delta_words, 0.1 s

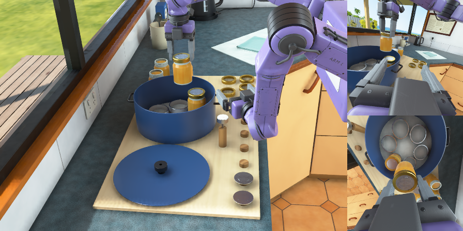R -9 577 1361, 1 100 0, -97 1 25, 62. L 153 632 1178, -25 0 97, 97 0 25, 94. Base. Camera 817, -3 51 86, 100 6 0

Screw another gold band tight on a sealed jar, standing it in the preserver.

R left 19 up 2 away 15 ccw 15 tipleft 1 close 11 L right 1 near 1 tipaway 0
